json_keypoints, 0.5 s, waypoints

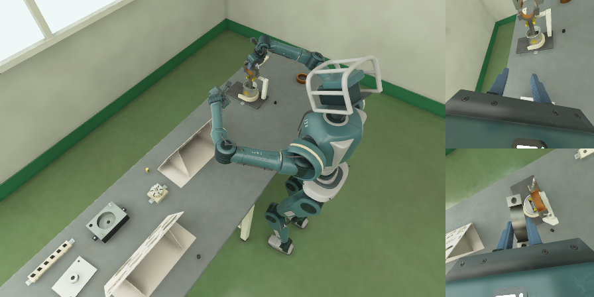R 626 -278 324, 37 -8 -93, -21 -98 0, 26. L 608 22 329, 36 -72 -60, -84 3 -54, 46. Base. Camera -95 922 1409, 36 -46 -81, -79 -61 -1
{"right": {"points": [581.7, -269.0, 435.8, 630.5, -256.0, 324.5, 620.7, -300.8, 324.4]}, "left": {"points": [565.1, 108.5, 400.3, 580.6, 23.4, 310.9, 635.9, 21.5, 346.5]}, "base": [0.0, 0.0, 0.000]}

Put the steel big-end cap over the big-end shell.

{"right": {"points": [546.0, -318.6, 453.5, 591.7, -309.4, 342.4, 591.5, -329.7, 342.5]}, "left": {"points": [563.6, 107.1, 400.8, 579.7, 22.3, 311.2, 635.0, 20.7, 346.8]}, "base": [0.1, -0.1, -0.001]}
